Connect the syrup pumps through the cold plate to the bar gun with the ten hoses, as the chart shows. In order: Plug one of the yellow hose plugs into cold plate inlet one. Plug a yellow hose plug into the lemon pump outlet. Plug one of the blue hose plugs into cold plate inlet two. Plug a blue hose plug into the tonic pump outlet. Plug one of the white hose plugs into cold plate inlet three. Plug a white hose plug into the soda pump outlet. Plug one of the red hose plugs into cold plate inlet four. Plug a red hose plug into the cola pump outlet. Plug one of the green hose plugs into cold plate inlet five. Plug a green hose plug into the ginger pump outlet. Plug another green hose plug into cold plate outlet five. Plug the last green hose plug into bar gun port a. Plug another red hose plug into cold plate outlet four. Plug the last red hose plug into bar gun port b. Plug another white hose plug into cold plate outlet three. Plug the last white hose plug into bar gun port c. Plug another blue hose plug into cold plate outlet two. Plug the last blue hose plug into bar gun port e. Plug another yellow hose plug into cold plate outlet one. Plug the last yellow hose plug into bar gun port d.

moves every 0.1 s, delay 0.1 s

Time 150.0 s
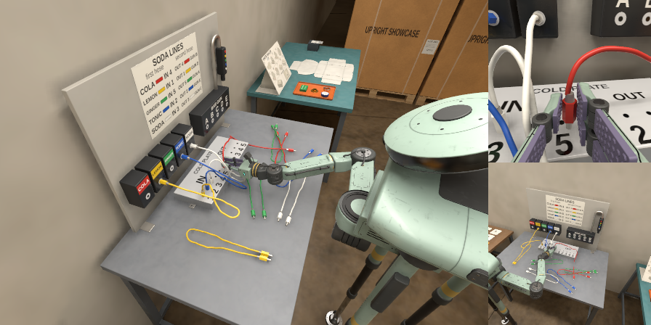C542 R476704475414516548549500587017e616680454

R483499483
R490499490
hold
R499500500501500500500
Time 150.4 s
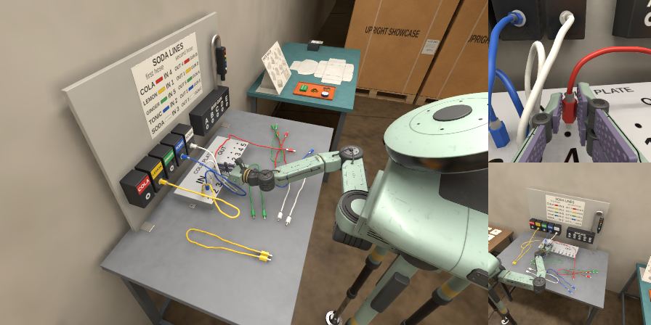C542 R470703468414516548548500587017e610680455

hold
hold
hold
hold
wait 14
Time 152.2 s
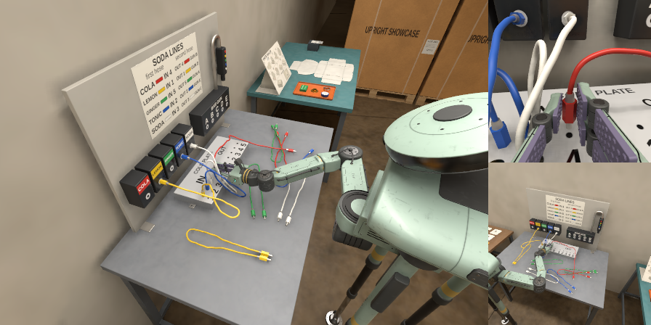C542 R470703468414515548548500587017e610680455

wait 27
R499504499501500500500
R499508499503500501500
R499508499
R500506500
R500506500
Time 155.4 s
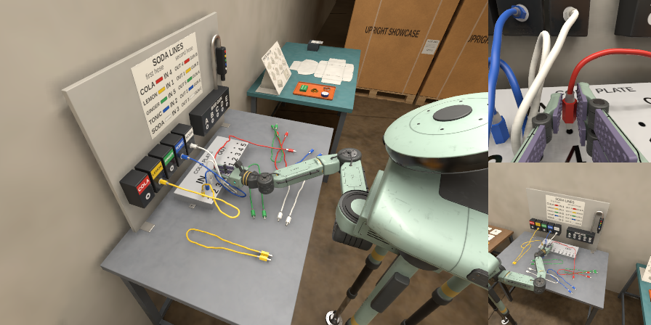C542 R469706468413513548548498587017e610684455

R500506500
R499506500
R500508500500500499500
R499512500499500498500
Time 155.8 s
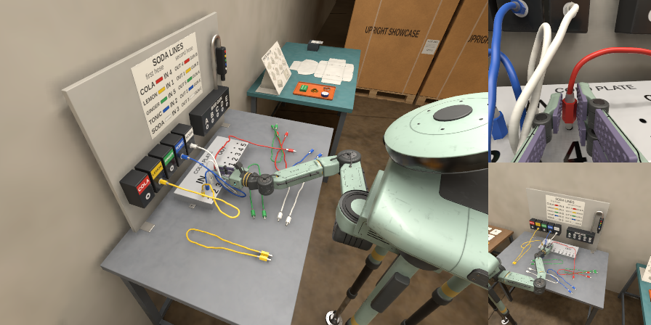C542 R469707468413513548549498587017e610686455

R498516500498500496500
R498515500497500495500
R498517500497500495500
R498517500497500495500
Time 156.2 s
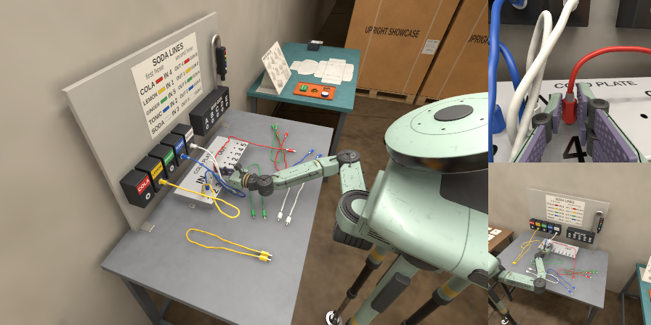C542 R469710468414515548549497587017e609685455

R498515500
R499509500499500499500
R500503500501500503500
R500502500
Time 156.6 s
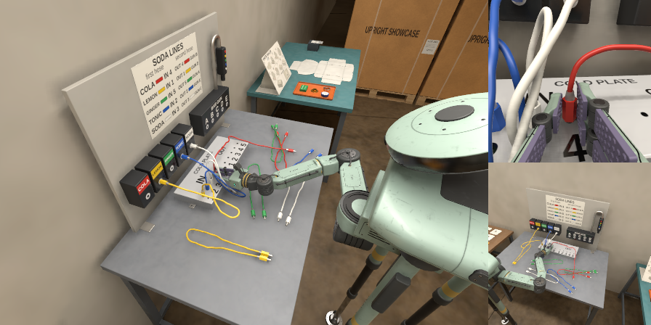C542 R469710468414516548549497587017e609685455

hold
R499501500500500500500
hold
hold
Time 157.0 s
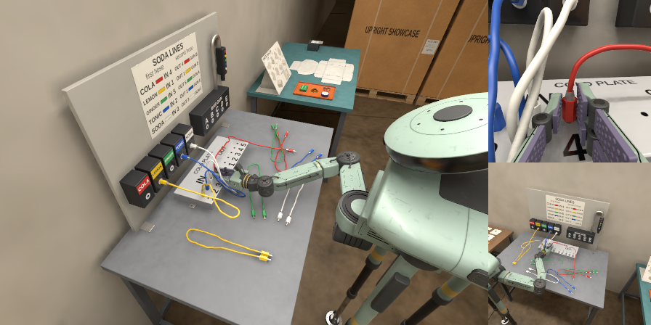C542 R469710468414514549549498587017e610687455

hold
R499505500500500499500
R498508500499500497500
R498513500498500495500
R498517501497500494500
R497518501495500494500
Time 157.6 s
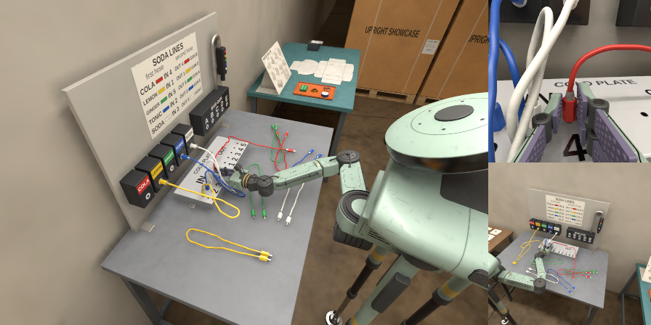C542 R469710468414515549549497587017e609685455

R496517501495500493500
R496517501495500493500
R496517501495500493500
R496517501496500496500
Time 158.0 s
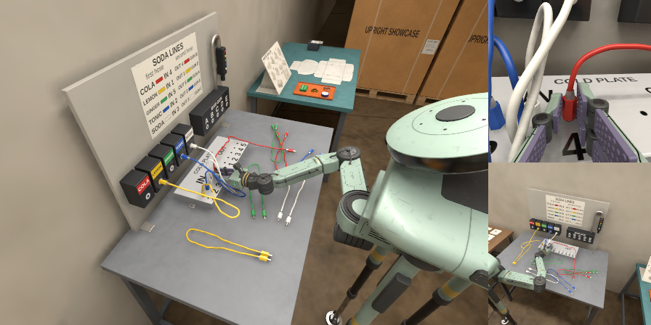C542 R469710468415520548548496587016e608681456

R497516501498500500500
R498510500500500503500
R499504499501500505500
R499501499501500504500
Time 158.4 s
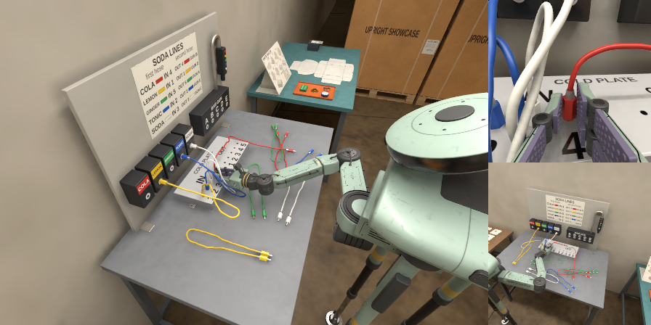C542 R470711468414516548548497587016e610686455

hold
hold
R498504499499500499500
R498507500499500497500
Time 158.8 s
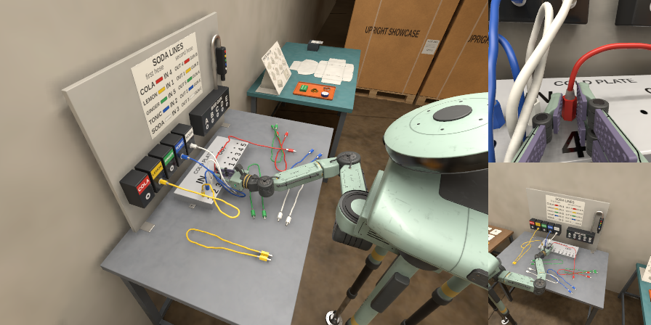C542 R470711468414514548549498587016e610687455

R498512500498500496500
R498517500497500496500
R498517500497500498500
R498516500498500500500
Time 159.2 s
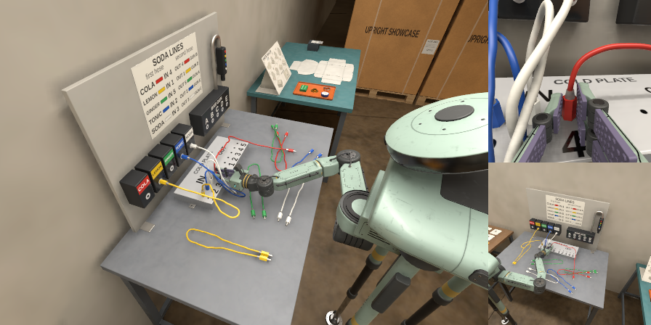C542 R470711468414516549549497587016e609686455

R499516500499499500500
R499516500499499500500
R497515500497500496500
R496515501495500492500
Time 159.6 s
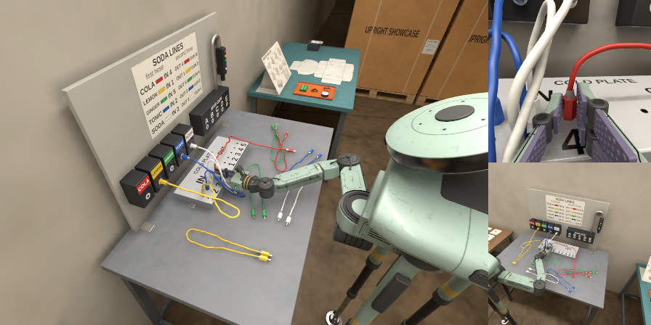C542 R470712468413512548548497587016e611690454

R496515501493500490500
R496513502493500491500e491475504
R497508501497500498500e497501500
R499502499502500506500e507525496
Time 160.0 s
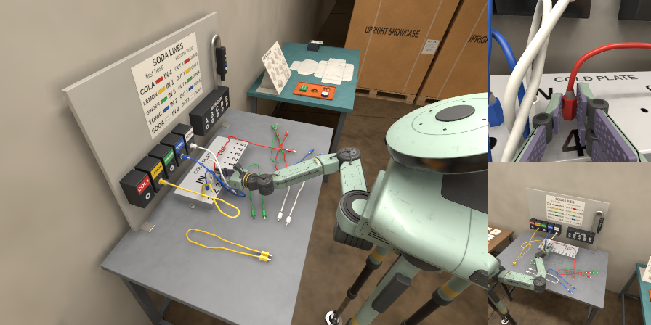C542 R470711468415521548548497588016e609683455

R499500499503500506500
R499499500501500503500
hold
hold
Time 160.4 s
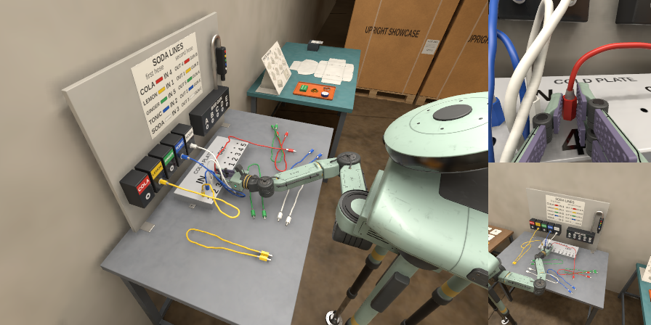C542 R470712468414515548549498587016e611688454

R498499499501500501512
hold
hold
hold
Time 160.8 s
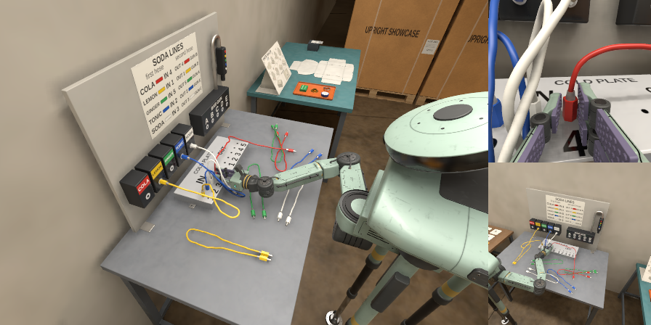C542 R470711468414514548548497587022e610688454

hold
hold
R503500499
R507499496
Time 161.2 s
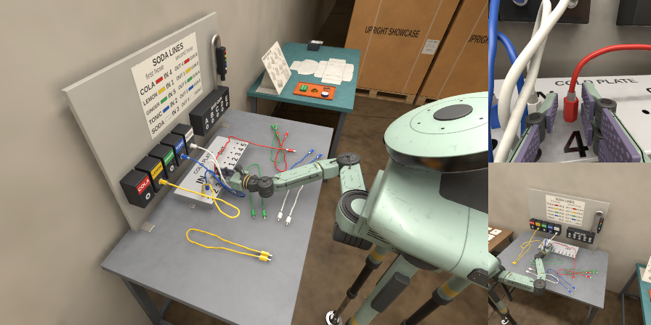C542 R470711468413514548548498587028e610689454

R508499495e510508496
R504500497500500500500e508523493
Re506534491
R500500500e504537489
